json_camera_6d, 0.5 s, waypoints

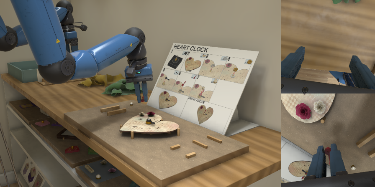R 7 17 1117, 13 92 37, -99 9 12, 14. L -319 -163 1408, 9 96 27, 54 18 -82, 94. Base. Camera 384, -1 -97 -25
{"right": {"position": [0.007, 0.017, 1.117], "rotation": [-0.072, 0.384, -0.921, -0.989, 0.092, 0.116], "gripper": 0.014}, "left": {"position": [-0.319, -0.163, 1.408], "rotation": [0.835, -0.220, 0.504, 0.543, 0.180, -0.820], "gripper": 0.094}, "base": [0.000, 0.000, 0.000]}

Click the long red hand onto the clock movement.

{"right": {"position": [0.021, 0.037, 0.999], "rotation": [-0.483, 0.332, -0.810, -0.870, -0.084, 0.485], "gripper": 0.000}, "left": {"position": [-0.319, -0.163, 1.408], "rotation": [0.835, -0.221, 0.504, 0.543, 0.181, -0.820], "gripper": 0.094}, "base": [0.000, 0.000, 0.000]}
